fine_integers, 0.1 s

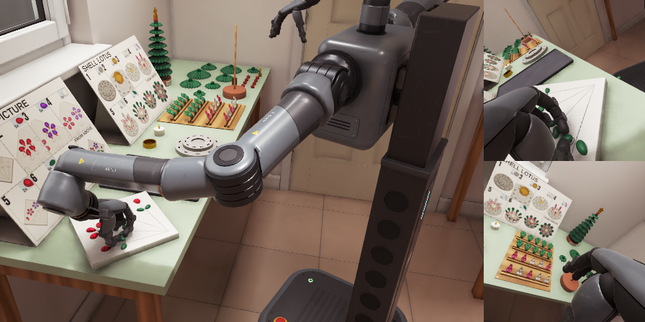R 419 -298 1096, 0 1 -100, 100 0 0, 96, tips 17 -13 122, 29 106 123, 6 107 125, -18 107 121. L 396 524 784, -13 -6 -99, -28 96 -2, 0, tips 17 -35 108, 25 -57 109, 6 -44 70, -13 -41 63. Camera -252 1021 1455, 46 -73 -50, -83 -55 3
41890,-29833,109595,-22187,-22142,-37,9600,1685,-1272,12193,2906,10598,12349,560,10701,12461,-1797,10680,12108,39553,52395,78425,4180,-29776,578,0,1729,-3508,10766,2487,-5712,10864,560,-4399,7040,-1327,-4113,6281

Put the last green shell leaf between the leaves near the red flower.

41885,-29830,109594,-22186,-22142,-37,9600,1682,-1266,12195,2905,10593,12351,560,10697,12462,-1797,10676,12109,39563,52402,77911,3798,-29829,558,0,1761,-3695,10675,2494,-5585,10855,560,-4396,7091,-1316,-4122,6282
